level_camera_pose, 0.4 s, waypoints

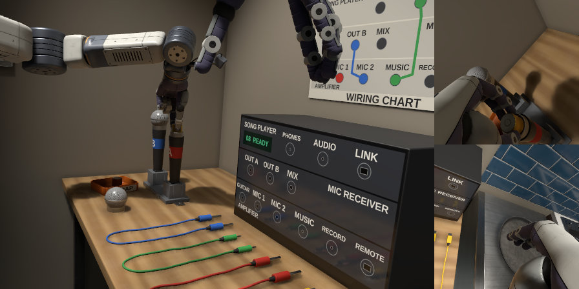R 44 -16 386, 0 100 0, 100 0 4, 96, tips 15 -12 123, 21 106 124, 4 106 125, -13 107 122, -28 104 102. L -98 126 978, 0 100 1, 23 1 -97, 20, tips 16 -31 124, 24 -66 125, 7 -66 125, -10 -43 56, -22 -42 51. Camera 334, 1 17 98, 100 -6 0
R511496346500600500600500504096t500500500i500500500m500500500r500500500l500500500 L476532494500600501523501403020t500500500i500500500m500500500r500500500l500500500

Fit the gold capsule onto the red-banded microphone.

L476532494500600500523500403032t500508501i500493500m500493500r500501501l500501501
